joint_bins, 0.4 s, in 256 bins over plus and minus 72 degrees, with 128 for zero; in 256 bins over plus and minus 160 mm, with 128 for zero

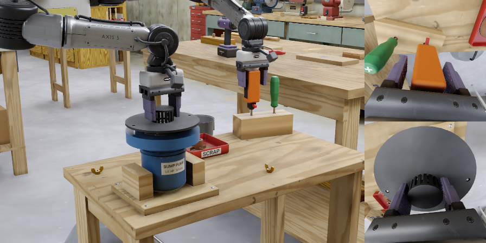R joints 80 -7 -95 65 83 -83 71, 530 136 208, 0 0 -100, 1 -100 0, 56. L joints 85 104 -109 106 84 -67 -9, 278 618 185, 0 1 -100, -22 -98 -1, 64. Torso joints 396. Base. Camera 1582 -454 526, -82 50 -27, 53 85 -2

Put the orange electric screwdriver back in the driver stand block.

127 127 125 126 129 131 128 124 129 131 136 131 130 119 127 173 129 128 128 128
